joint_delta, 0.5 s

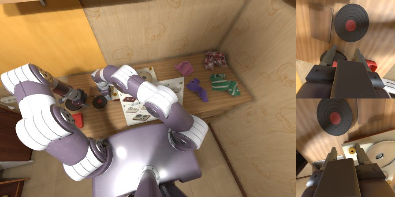R joints -40 61 16 53 0 47 -45, 480 165 106, 5 4 -100, 100 -9 5, 60. L joints 23 34 36 85 25 19 -136, 469 328 98, 18 -8 -98, -98 0 -18, 60. Torso joints 771. Base. Camera 6 -12 829, 46 -11 -88, -23 -97 0

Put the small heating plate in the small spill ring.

R481527490476510509465500 L500501499499499500501500 B500500500
